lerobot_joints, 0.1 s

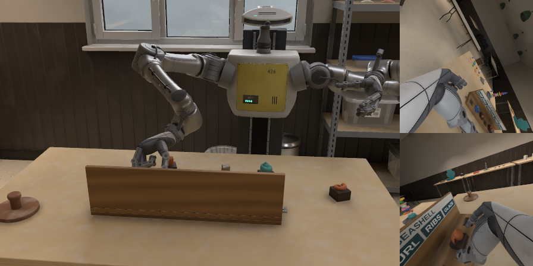R joints 97 54 -100 80 -133 72 -18, 830 -308 78, 77 9 -64, 11 -99 0, 37, tips 12 13 134, 16 84 135, 7 48 71, -11 45 63. L joints 5 81 20 124 -97 43 -60, 535 289 258, 48 -88 -6, -79 -46 41, 104, tips 9 10 133, 25 -112 135, 6 -113 135, -11 -113 131. Torso joints 551. Base. Camera 1819 17 601, -92 -16 -36, -17 99 -1
{"right_j1.pos": 96.9, "right_j2.pos": 53.9, "right_j3.pos": -99.9, "right_j4.pos": 80.1, "right_j5.pos": -133.0, "right_j6.pos": 71.6, "right_j7.pos": -17.8, "right_grip.pos": 36, "right_thumb_x.pos": 12.4, "right_thumb_y.pos": 12.6, "right_thumb_z.pos": 133.6, "right_index_x.pos": 16.1, "right_index_y.pos": 84.0, "right_index_z.pos": 135.3, "right_middle_x.pos": 6.9, "right_middle_y.pos": 47.7, "right_middle_z.pos": 71.2, "right_ring_x.pos": -10.8, "right_ring_y.pos": 45.3, "right_ring_z.pos": 63.5, "left_j1.pos": 4.7, "left_j2.pos": 81.0, "left_j3.pos": 19.8, "left_j4.pos": 124.0, "left_j5.pos": -96.7, "left_j6.pos": 43.0, "left_j7.pos": -60.4, "left_grip.pos": 100, "left_thumb_x.pos": 8.8, "left_thumb_y.pos": 9.9, "left_thumb_z.pos": 133.1, "left_index_x.pos": 24.9, "left_index_y.pos": -112.5, "left_index_z.pos": 134.8, "left_middle_x.pos": 6.5, "left_middle_y.pos": -112.5, "left_middle_z.pos": 135.3, "left_ring_x.pos": -11.4, "left_ring_y.pos": -113.3, "left_ring_z.pos": 131.3, "t1.pos": 550.7, "forward.pos": 0.0, "left.pos": 0.0, "turn_left.pos": 0.0}

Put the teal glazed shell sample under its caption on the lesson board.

{"right_j1.pos": 98.6, "right_j2.pos": 56.2, "right_j3.pos": -100.0, "right_j4.pos": 90.7, "right_j5.pos": -134.1, "right_j6.pos": 75.5, "right_j7.pos": -13.8, "right_grip.pos": 46, "right_thumb_x.pos": 11.8, "right_thumb_y.pos": 6.3, "right_thumb_z.pos": 133.6, "right_index_x.pos": 16.3, "right_index_y.pos": 93.2, "right_index_z.pos": 135.3, "right_middle_x.pos": 6.9, "right_middle_y.pos": 47.7, "right_middle_z.pos": 78.2, "right_ring_x.pos": -10.8, "right_ring_y.pos": 43.3, "right_ring_z.pos": 70.5, "left_j1.pos": 4.8, "left_j2.pos": 81.0, "left_j3.pos": 19.7, "left_j4.pos": 124.0, "left_j5.pos": -96.7, "left_j6.pos": 43.0, "left_j7.pos": -60.3, "left_grip.pos": 100, "left_thumb_x.pos": 8.8, "left_thumb_y.pos": 9.9, "left_thumb_z.pos": 133.1, "left_index_x.pos": 24.9, "left_index_y.pos": -112.5, "left_index_z.pos": 134.8, "left_middle_x.pos": 6.5, "left_middle_y.pos": -112.5, "left_middle_z.pos": 135.3, "left_ring_x.pos": -11.4, "left_ring_y.pos": -113.3, "left_ring_z.pos": 131.3, "t1.pos": 550.6, "forward.pos": 0.0, "left.pos": 0.0, "turn_left.pos": 0.0}
